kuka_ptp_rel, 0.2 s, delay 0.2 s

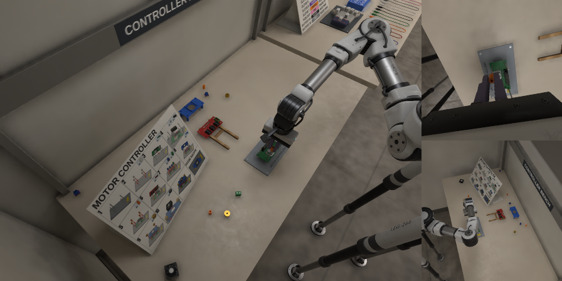R joints 49 106 -99 134 -85 72 -6, 570 101 124, 1 0 -100, 100 0 1, 11. Torso joints 677. Base. Camera 460 652 900, 33 -45 -83, -78 -62 2

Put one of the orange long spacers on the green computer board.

PTP_REL {A1 -0.08, A2 -0.04, A3 -0.07, A4 -0.11, A5 0.00, A6 0.01, A7 -0.04}
GRIP(0.0)
